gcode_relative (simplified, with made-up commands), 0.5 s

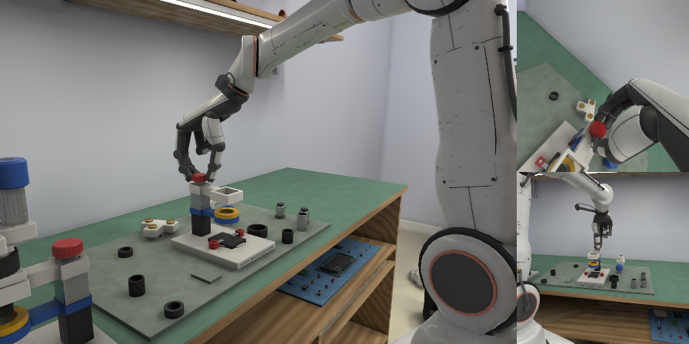R 646 92 176, -1 1 -100, 88 48 -1, 26, tips 20 42 176, 34 91 178, 9 88 177, -14 58 82, -31 59 74. Base. Camera -117 462 359, 80 -56 -21, -57 -82 1

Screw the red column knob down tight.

G91 G1 X-1.7 Y-0.3 Z-0.5 A-0.3 B0.0 C-27.3 S11.1
M100 (thumb) 1.1 -2.8 1.0
M100 (index) 0.3 2.0 1.3
M100 (ring) 0.0 2.5 -1.5
